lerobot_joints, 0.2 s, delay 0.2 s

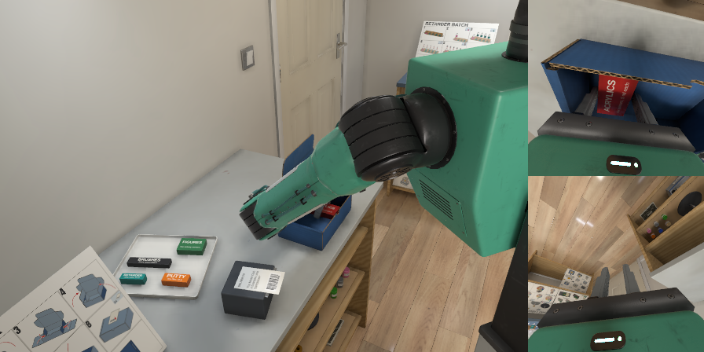R joints 36 68 -71 131 33 -69 68, 436 -302 938, 38 0 -92, -1 100 0, 26. L joints 40 22 -67 89 29 -90 98, 578 117 838, 21 18 -96, -64 76 0, 63. Torso joints 788. Base. Camera -440 587 1649, 83 -23 -52, -31 -95 -7
{"right_j1.pos": 36.2, "right_j2.pos": 68.2, "right_j3.pos": -71.3, "right_j4.pos": 130.5, "right_j5.pos": 33.2, "right_j6.pos": -68.8, "right_j7.pos": 68.4, "right_grip.pos": 24, "left_j1.pos": 40.5, "left_j2.pos": 22.3, "left_j3.pos": -67.4, "left_j4.pos": 88.6, "left_j5.pos": 29.0, "left_j6.pos": -90.3, "left_j7.pos": 98.1, "left_grip.pos": 57, "t1.pos": 787.8, "forward.pos": 0.0, "left.pos": 0.0, "turn_left.pos": 0.0}

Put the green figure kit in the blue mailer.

{"right_j1.pos": 36.2, "right_j2.pos": 68.2, "right_j3.pos": -71.3, "right_j4.pos": 130.6, "right_j5.pos": 33.2, "right_j6.pos": -68.9, "right_j7.pos": 68.4, "right_grip.pos": 24, "left_j1.pos": 42.3, "left_j2.pos": 23.7, "left_j3.pos": -64.9, "left_j4.pos": 95.5, "left_j5.pos": 31.3, "left_j6.pos": -97.3, "left_j7.pos": 98.5, "left_grip.pos": 57, "t1.pos": 787.8, "forward.pos": 0.0, "left.pos": 0.1, "turn_left.pos": 0.0}
